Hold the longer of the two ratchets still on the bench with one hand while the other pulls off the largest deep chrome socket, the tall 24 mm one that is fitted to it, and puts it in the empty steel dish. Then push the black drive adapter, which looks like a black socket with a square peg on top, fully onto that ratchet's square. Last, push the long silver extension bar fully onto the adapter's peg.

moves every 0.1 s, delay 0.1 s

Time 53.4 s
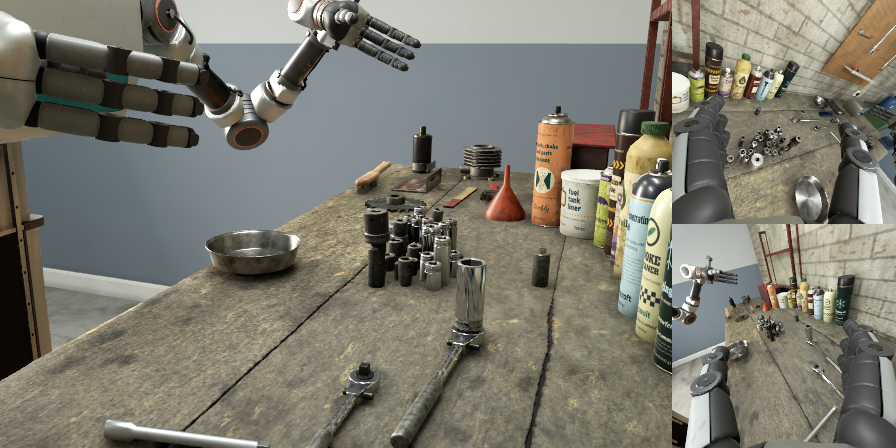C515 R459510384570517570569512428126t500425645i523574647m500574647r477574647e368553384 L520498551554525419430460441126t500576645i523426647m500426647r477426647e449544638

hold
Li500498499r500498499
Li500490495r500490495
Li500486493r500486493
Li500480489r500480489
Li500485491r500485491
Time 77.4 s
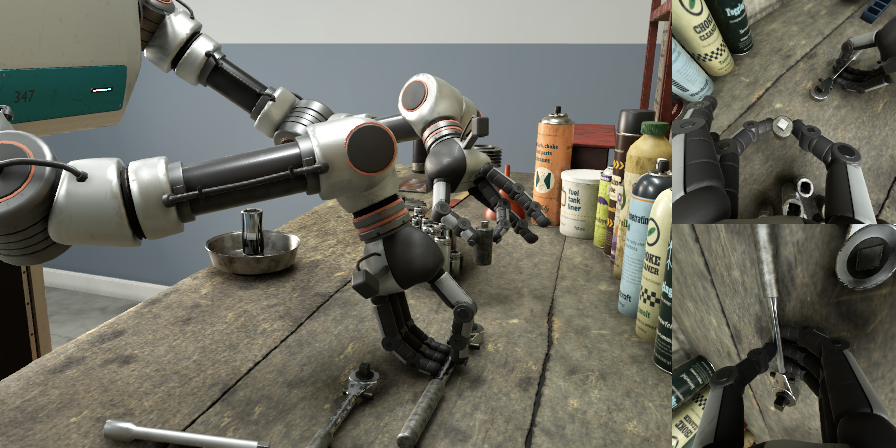C515 R529583416541589481419546538005t500483646i523505645m500505645r477506645e426537403 L547562463522568430404503473016t500516643i523421644m500483645r477415642e488543569

L473499471500509500500r500502501
L483505474500506500500r500503501
L492510476500504500500
L499512481
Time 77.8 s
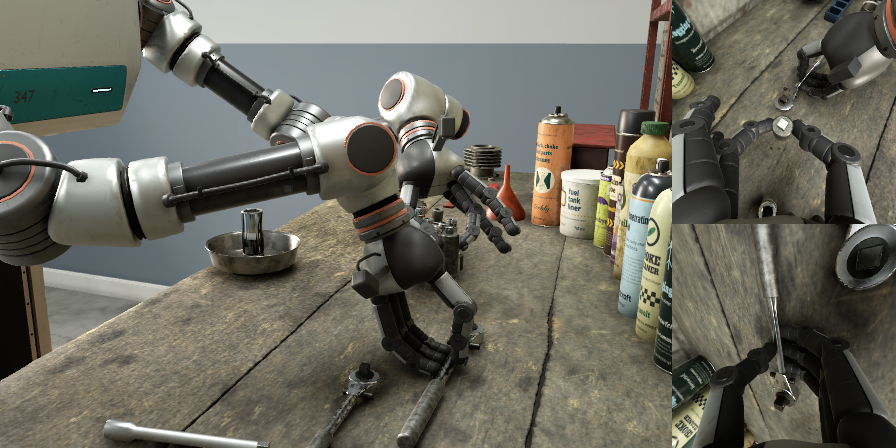C515 R529583416541589481419546538005t500483646i523505645m500505645r477506645e426537403 L535562452514568428401504485016t500516643i523422645m500483645r477420644e487544563

L503511487500501501500
L505507493
hold
hold
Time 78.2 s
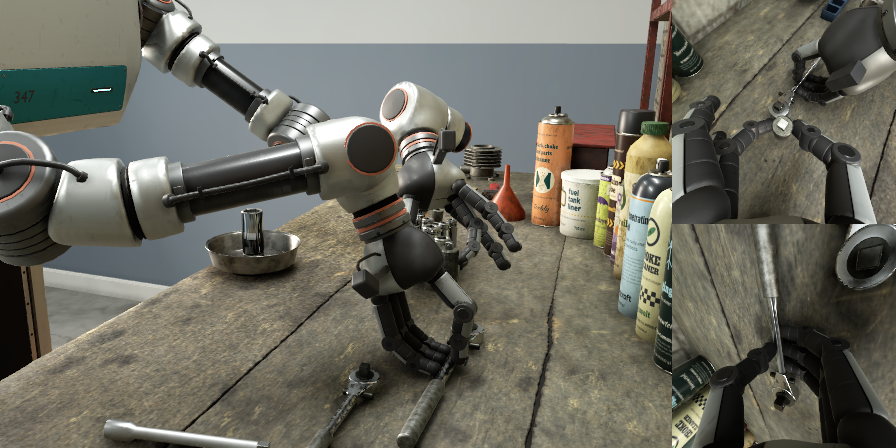C515 R529583416541589481419545538005t500483646i523505645m500505645r477506645e426537403 L535565447512568428401503486016t500516643i523422645m500483645r477422645e487543558

hold
L506503495500500502500
L509504491499500505500
L511504489498500506500
L511504488498499506500
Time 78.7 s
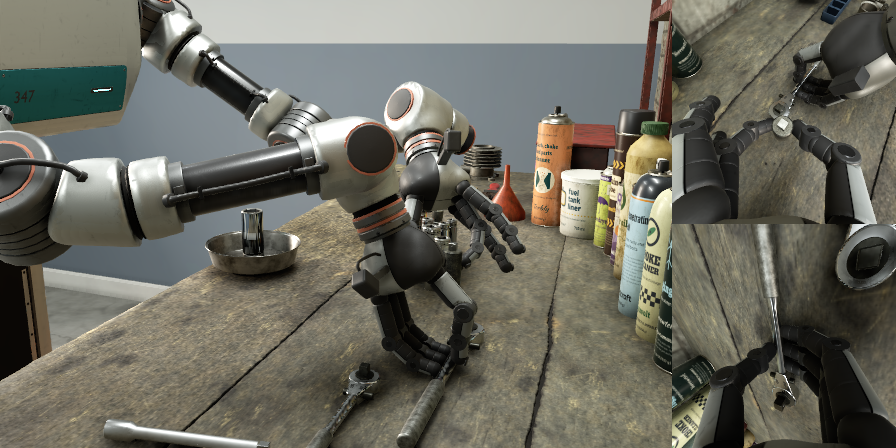C515 R529583416541589481419546538005t500483646i523505645m500505645r477506645e426537403 L537565445509567427401499486016t500516643i523422645m500483645r477422645e487542554

L511504488497499507500
L511504487497499507500
L512504488498499507500
L511504487498500507500
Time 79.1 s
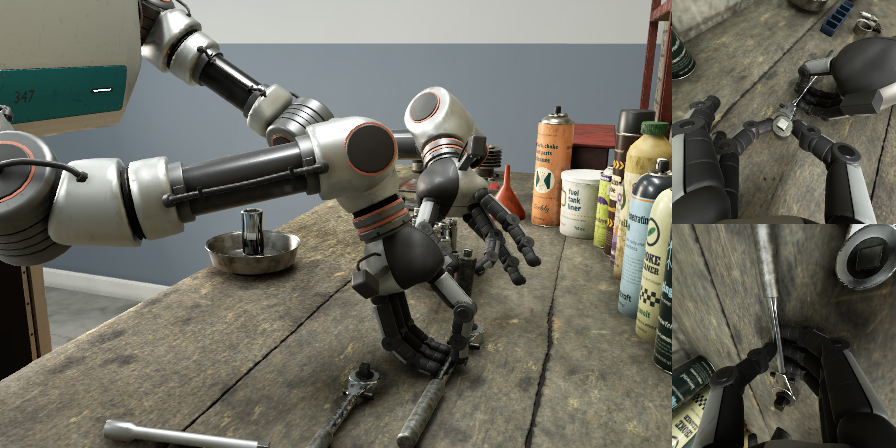C515 R529583416541589481419546538005t500483646i523505645m500505645r477506645e426537403 L540565441504565424402489486016t500516643i523422645m500483645r477422645e487540549

L511505488498500506500
L509507489498499505500
L507508492499499504500
L504510495
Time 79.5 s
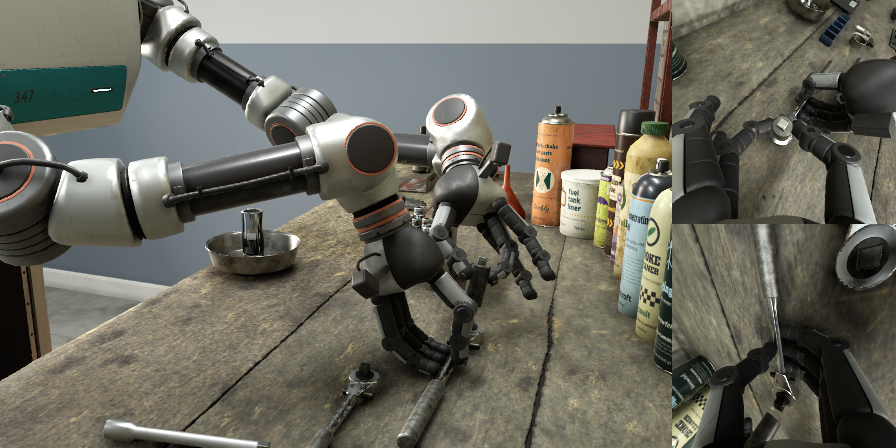C515 R529583416541589481419545538005t500483646i523505645m500505645r477506645e426537403 L543567436498563422403479486016t500516643i523422645m500483645r477422645e487534540

L503509497
L503508498
L501506498
L498504497
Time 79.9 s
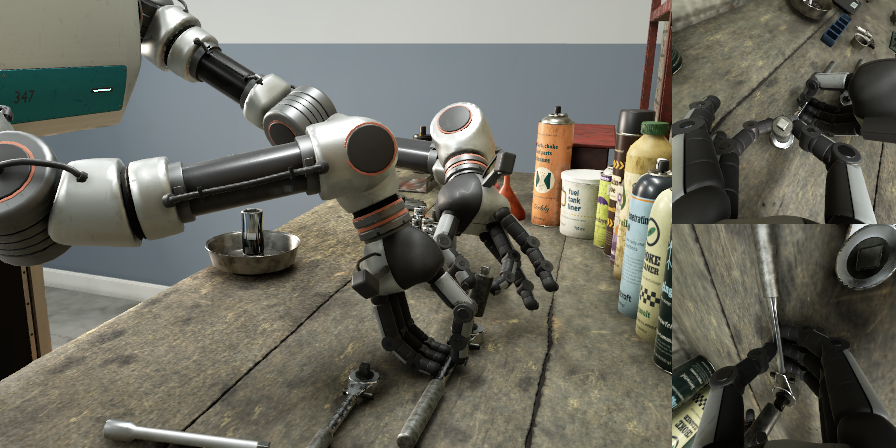C515 R529583416541589481419545538005t500483646i523505645m500505645r477506645e426537403 L543569435498563422403478486016t500516643i523422645m500483645r477422645e487534539

L496504496
L496504495500500500500
L496503495502500496500t500469482m500548465
L496503495504500491500
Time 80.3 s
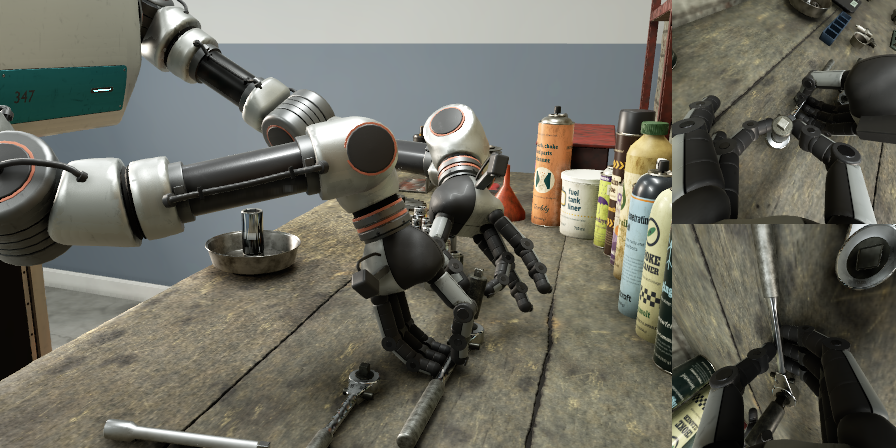C515 R529583416541589481419545538005t500483646i523505645m500505645r477506645e426537403 L541569435498563422403479485016t500515643i523422645m500482645r477422645e486536540

L496504495505501489500
L497504495505501490500e498505503
L500505497504500492500
L503506498503500495500
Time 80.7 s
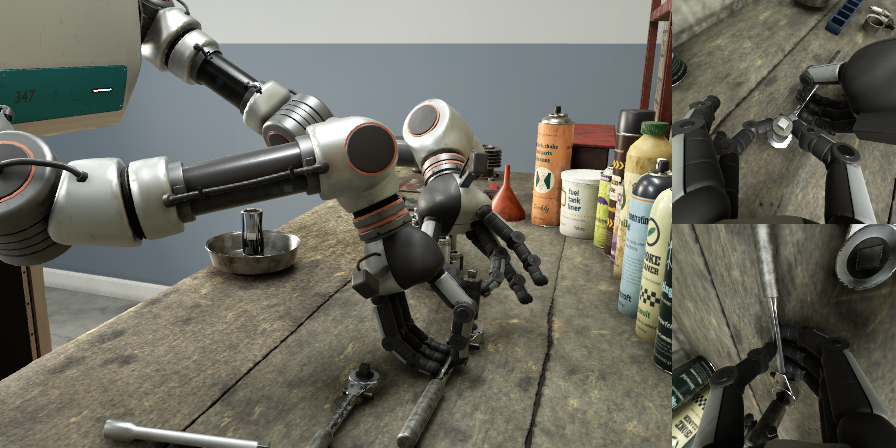C515 R529583416541589481419545538005t500483646i523505645m500505645r477506645e426538403 L539569434509567426401496485016t500516643i523422645m500482645r477422645e486538543

L504507498502500498500
L504507498
hold
hold
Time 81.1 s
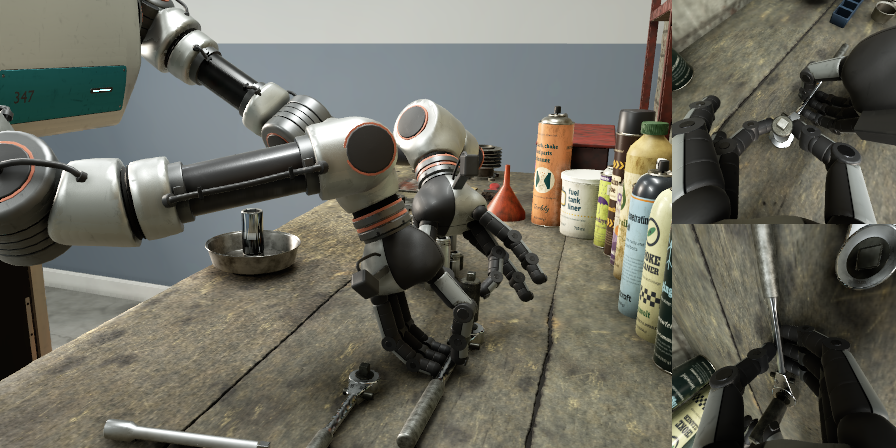C515 R529583416541589481419546538005t500482646i523505645m500505645r477506645e426538403 L539570434513568428401502484016t500516643i523422645m500482645r477422645e486539544

hold
L503507498
L503510498
L504512498
L504514498
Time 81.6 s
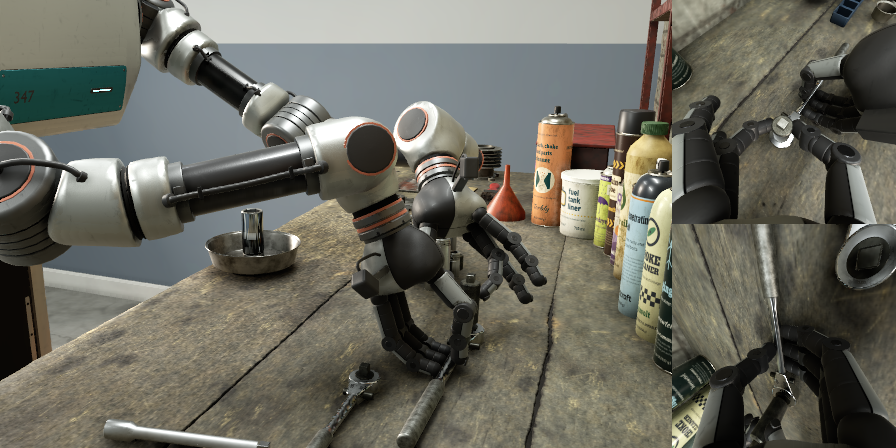C515 R529583416541589481419546538005t500482646i523505645m500505645r477506645e426538403 L539571434513568428401502484016t500516643i523422645m500482645r477422645e485539543

L504515498
L504516498501500500500
hold
L504514498
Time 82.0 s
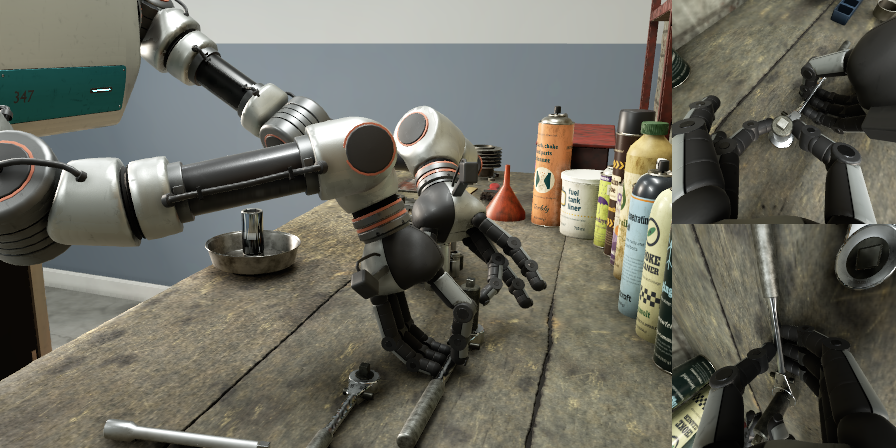C515 R529583416542589481420546538005t500482646i523505645m500505645r477506645e426538403 L539572434513568427401502485016t500516643i523422645m500482645r477422645e485540543

hold
hold
L504510498
L504506498
L504503498
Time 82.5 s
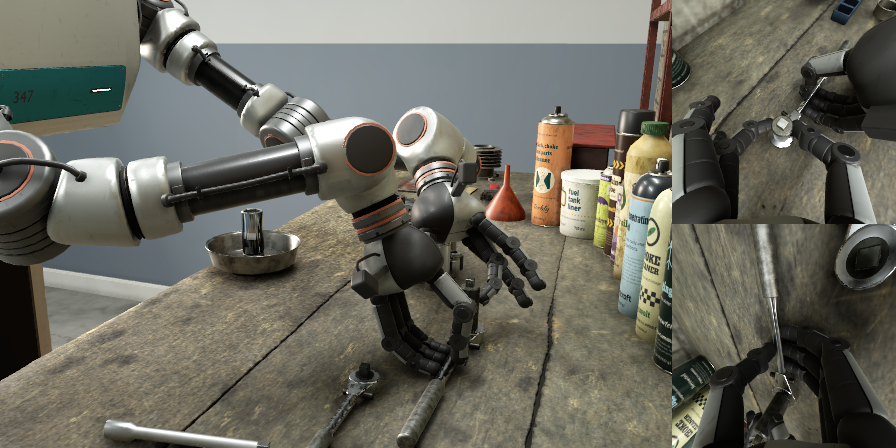C515 R529583416542589481420546538005t500482646i523505645m500505645r477506645e426538403 L539572434513568428401502485016t500516643i523422645m500482645r477422645e485540544

L504501498
hold
hold
hold
R501510498e501496498 Lt500483492m500528487
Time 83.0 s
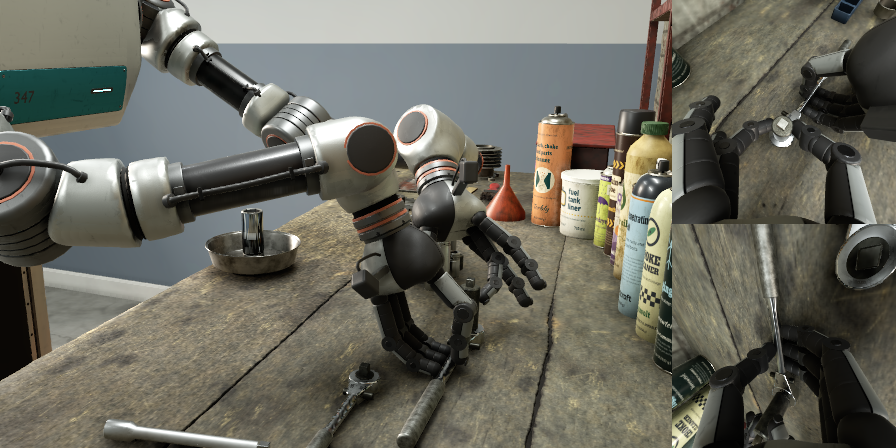C515 R529583416541589481419546538005t500482646i523505645m500505645r477506645e426538403 L539572434513568428401502485016t500516643i523422645m500482645r477422645e485539544

R500503498t500508498i500501501m500501501e502490494 L504503498t500499500m500501500
R499493498501499502500t500502499i500500499m500500499r500499500e501490492 L503503498t500501500m500499500
R496485497501497502500t500499500i500499499m500499499r500499499 Lt500501500m500499500
R492481494500494503500t500497500i500501499m500500499r500500499 Lt500501500m500498500
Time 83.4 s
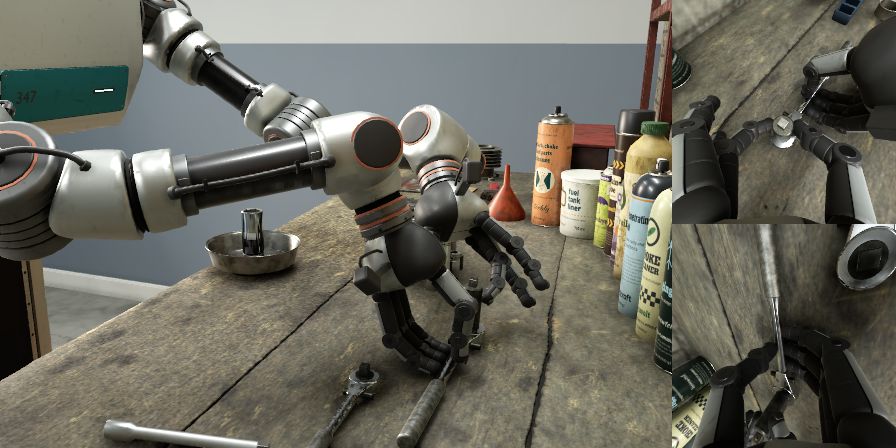C515 R529581416540590482418544537004t500484645i523506645m500506645r477507646e426534400 L540572434512568428401502485020t500518644i523422645m500481646r477422645e485539544

R488481490500490504500t500493500i500510501m500510501r500509500 Lt500502500i500498499m500497500r500498499
R487483488500488505500t500489500i500517502m500516502r500516502 Lt500510500i500489495m500491500r500489494
R487484487500488505500t500487500i500520502m500520502r500520502 Lt500513501i500486493m500491501r500483491
R487484488500488504500t500491499 Li500484490r500484490
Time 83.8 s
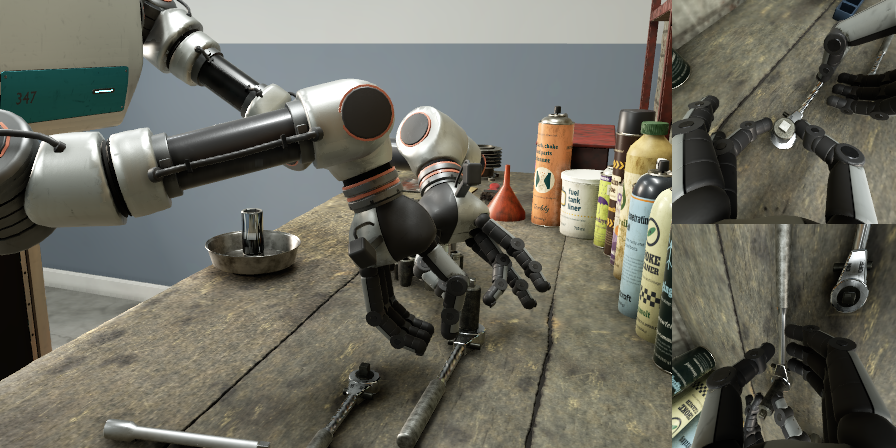C515 R524574412537592487412540526017t500478646i523513646m500513646r477513645e423531395 L540573434513568428401502485027t500522644i523419643m500478646r477419643e485539544

R487484487501489504500t500496499 Lt500506501i500487491r500487491
R487484487501489505500 Li500489492m500498500r500495496
R487485488500488505500 Li500493494r500492493
R488487489500489504500i500501500m500501500 Lr500496497
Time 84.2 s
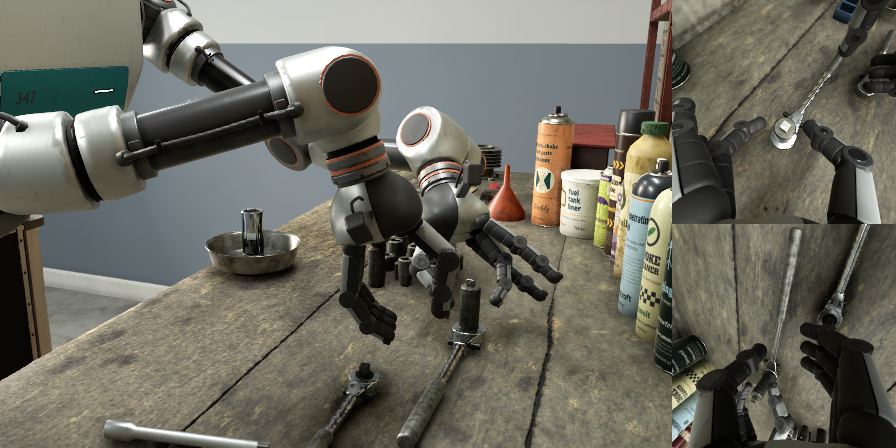C515 R518566407533594494406534511039t500471645i523527647m500527647r477527647e420527389 L540573434513568428401502485043t500532645i523401633m500471647r477403634e485539544

R491488491500492503500 Li500499499r500496496
R493492493500494503500 Li500496496
R496495496500496502500 Li500496496r500498498
R498498498500498501500 Li500496496
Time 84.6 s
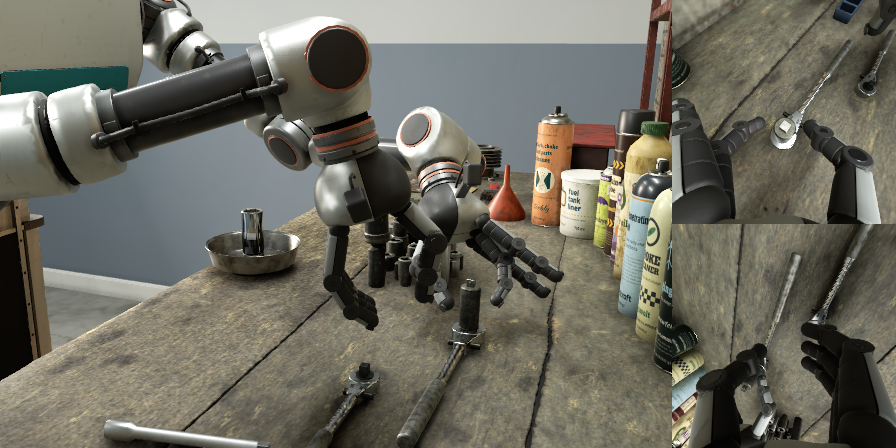C515 R514561403529596497404529498039t500471645i523528647m500528647r477528647e418523385 L540573434513568428401502485044t500532645i523400632m500470647r477399630e485539544

hold
hold
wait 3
L499499501
L497498501
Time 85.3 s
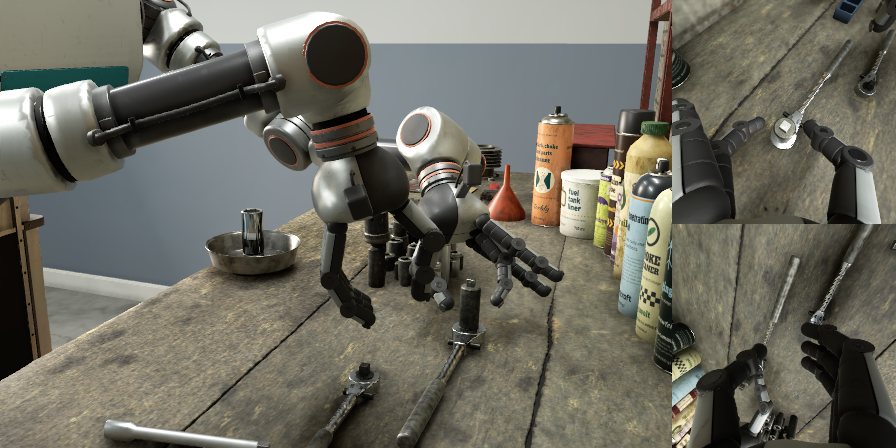C515 R513561403528596498404528496039t500471645i523528647m500528647r477528647e418523385 L540573434513568428401502485044t500532645i523400632m500470647r477397629e485539544

L497498501
hold
hold
hold
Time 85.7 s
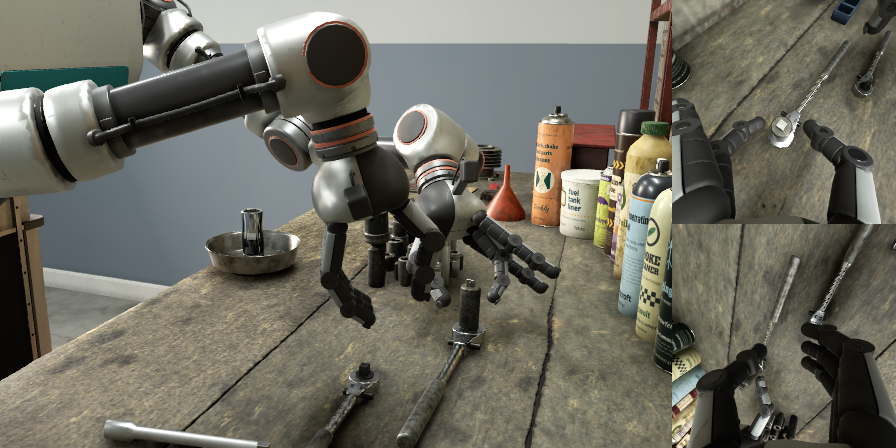C515 R513561403528596498404528496039t500471645i523528647m500528647r477528647e418523385 L539572434513568428401502485044t500532645i523400632m500470647r477397629e485540545

Rt500497502i500505501m500503501r500505501
Rt500485504i500520503m500515503r500522503
Rt500472504i500548498m500531503r500549498
Rt500461500i500559488m500539499r500558489
Rt500465496i500547484m500532496r500547484
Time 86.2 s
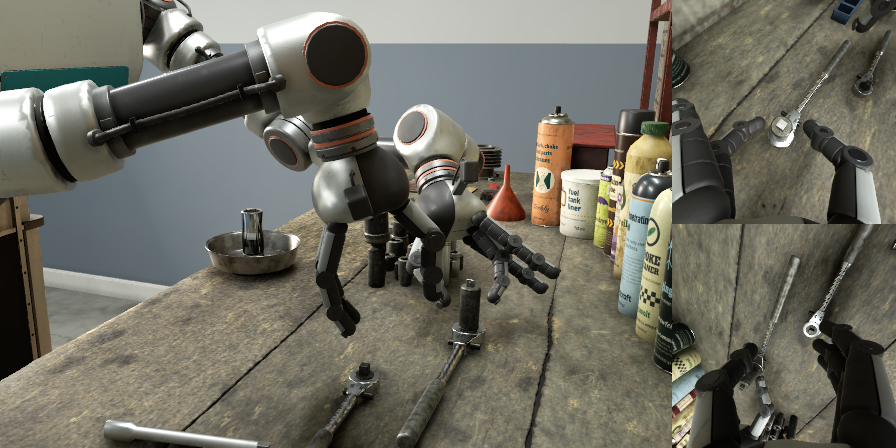C515 R513561403528596498404528496077t500454649i523560650m500549651r477561650e418523385 L539572434513568428401502485044t500532645i523400632m500470647r477397629e485540545

Rr500524488
Ri500513491m500508498r500513491
Ri500508495r500509493
Rt500498499i500508494m500499500r500507494 Lm500499500
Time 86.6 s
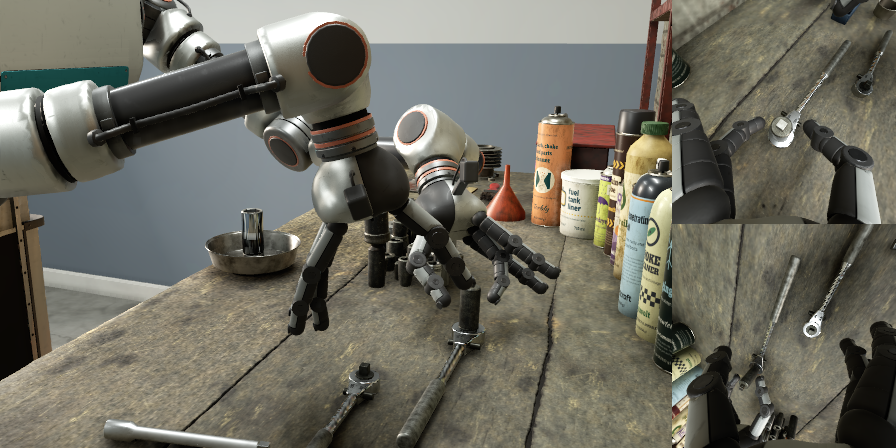C515 R513561403528596498404528496126t500426645i523596634m500574647r477597634e418523385 L539572434513568428401502485044t500532645i523400632m500470647r477397629e485540545

R498500499500498501500t500505500m500493500 L500497503t500506500m500494500
R495500497500496502500t500512500m500488500r500502498 L499491508t500512500m500488500
R490500495500492503500t500512500m500489500 L498485513t500512500m500488500
R485500493500488505500t500510500m500489500 L497480516
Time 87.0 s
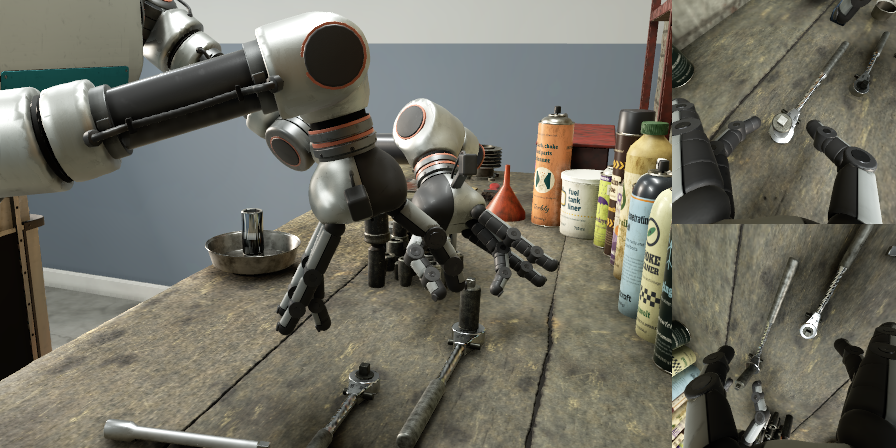C515 R512561402526596499404526492114t500433645i523600632m500564647r477600631e417523384 L539569436513568428401502484058t500538645i523400632m500463647r477397629e486540546

R482500491500486506500t500507500m500489500 L496476518
R480500490501484507500t500506500m500489500 L496474518
R479500490501483507500t500506500m500489500 L497473519499500501500e504499517
R479500489500484507500t500507499m500489497 L497471520498500501500
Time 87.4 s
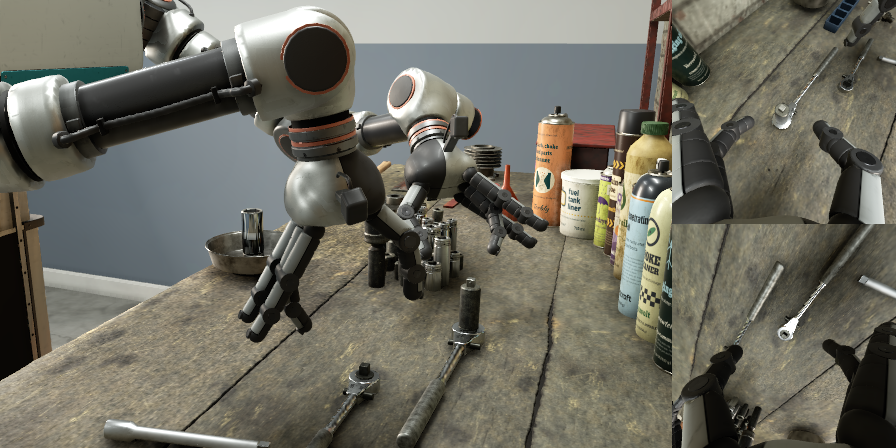C515 R503561398517598505406518470092t500442646i523600632m500552647r477600631e414521381 L537559444513568428401502484069t500544645i523400632m500457647r477397629e489539555

R479501490500484508500t500507499m500489493 L497469521
R479501490500483508500t500508499m500488487 L497468521499500500500
R479500490500483507500t500508499m500488487 L497469521499499501500
R479500489500483507500t500509496m500489491 L497469520499499501500
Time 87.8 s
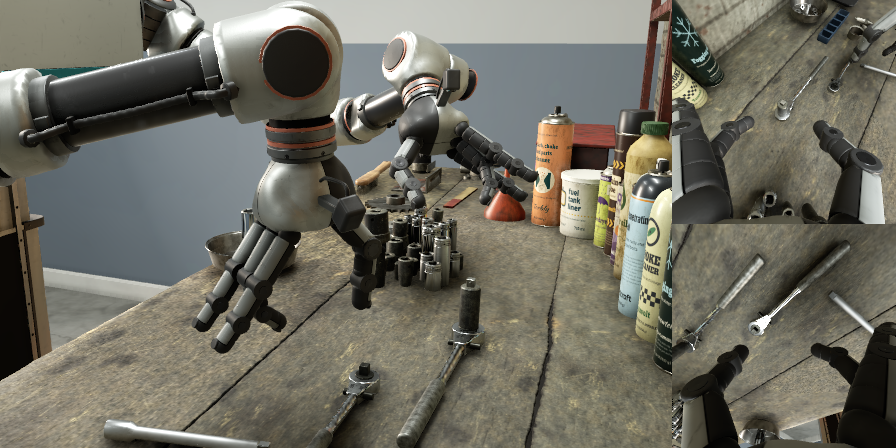C515 R492561393503600508417507445065t500451645i523600632m500534635r477600631e410519377 L536543455513567427401501483069t500544645i523400632m500457647r477397629e492537565

R479500489500484508500t500510492m500497495 L496468520498500500500
R480501490501484508500t500510489m500498498e495491493 L496469520e503494513
R480501490500483507500t500512487m500497499e494487492 L497472519499500501500
R479501490500483507500t500510491e493485491 L497475517
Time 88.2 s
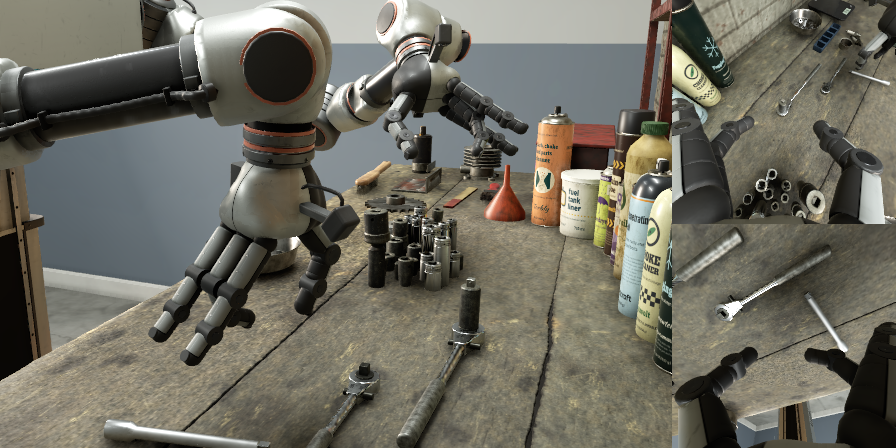C515 R484561389492599508431500428049t500462636i523600632m500529630r477600631e408516375 L535531462514565425402501482069t500544645i523400632m500457647r477397629e494534570

R479500490500484507500t500507495m500500501e495486492 L498480513499500500500
R479500490500484508500t500502503i500501499m500490497r500501499e494487493 L499486508
R479500490500483508500t500495503i500503497m500499500r500503498e494485493 L500492504
R479501490501483507500t500501499e495484493 L500497502
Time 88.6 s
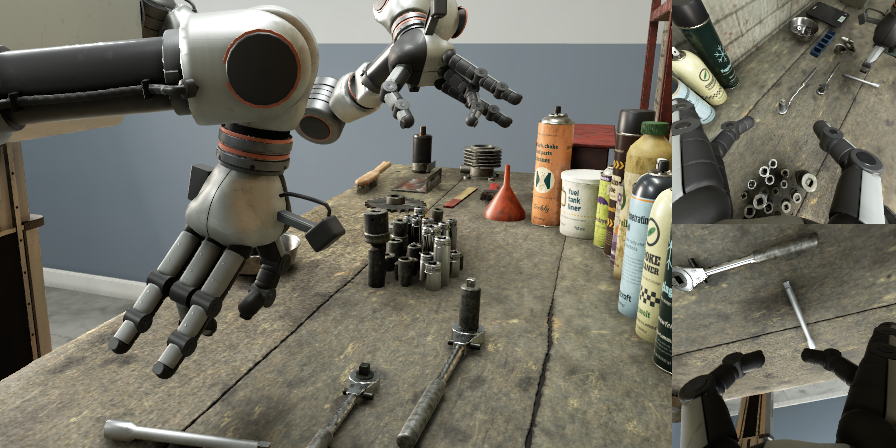C515 R474561385480598504452493413036t500470630i523599632m500523630r477600632e404510371 L534523467514564425402500482069t500544645i523400632m500457647r477397629e495532574

R479501490501484507500t500503497e492486493
R480500491500484507500t500504498e493486494
R482504492500486506500e494488495
R484509493500488505500e495491496
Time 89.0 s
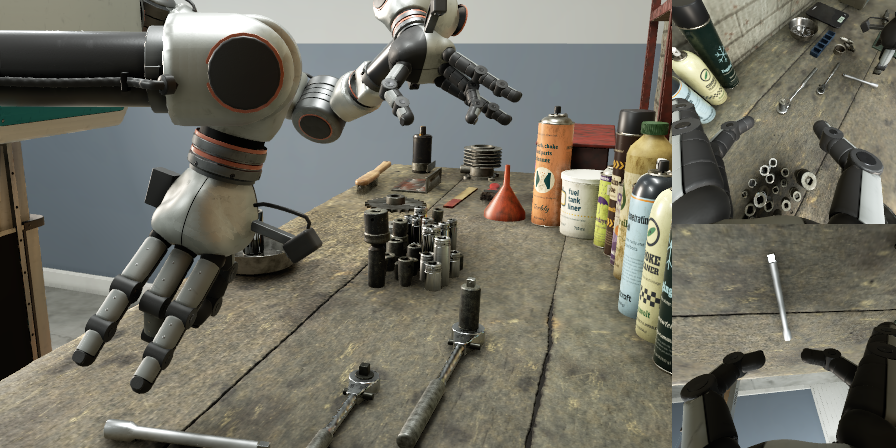C515 R464562381469595497478490403036t500472629i523599632m500526630r477602629e401502368 L534523468514564425402500482069t500544645i523400632m500457647r477397629e495531574

R487516494500491504500e497498498
R491521496500495503500e496503499
R494521498
R497516499500499501500
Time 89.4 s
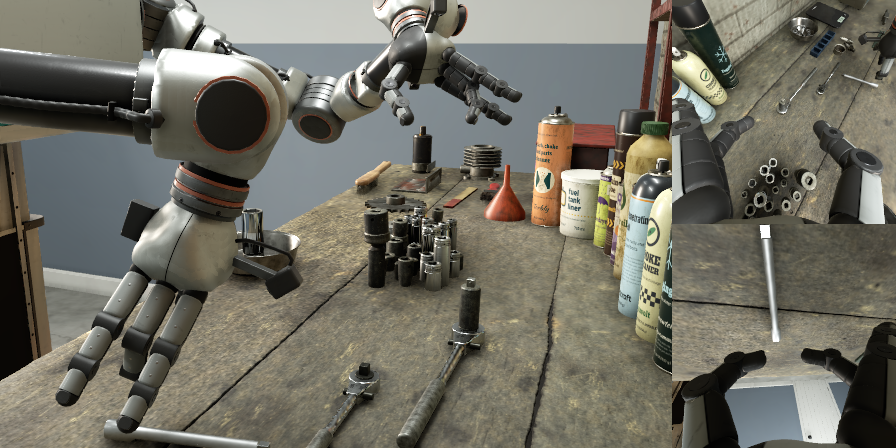C515 R459570379465593495487490401036t500472629i523599632m500526630r477602629e399503367 L534523468514564425402500482069t500544645i523400632m500457647r477397629e495531574

R499510500
hold
hold
hold
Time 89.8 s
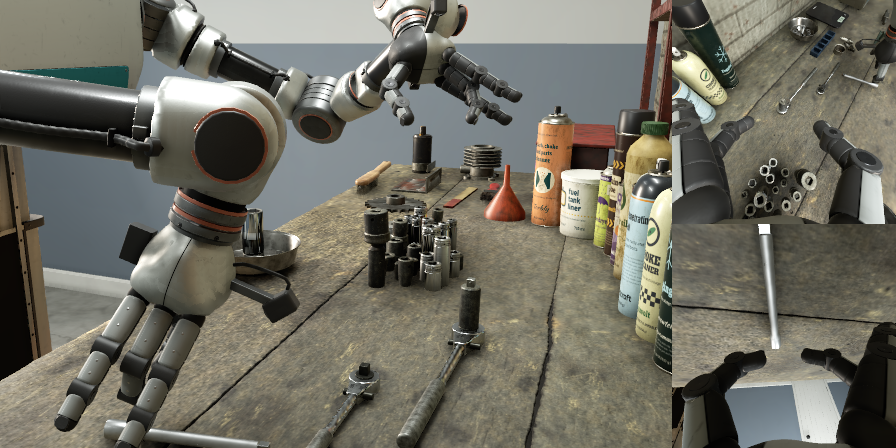C515 R459572379464593494488489401036t500472629i523599632m500526630r477602629e399504367 L534523468514564425402500482069t500544645i523400632m500457647r477397629e495531574

L500501499
R500500499 B500501500
R499500498 L499500498 B500502500
R499500497 L499500498 B500503500
R499500497 L499500497 B500503500
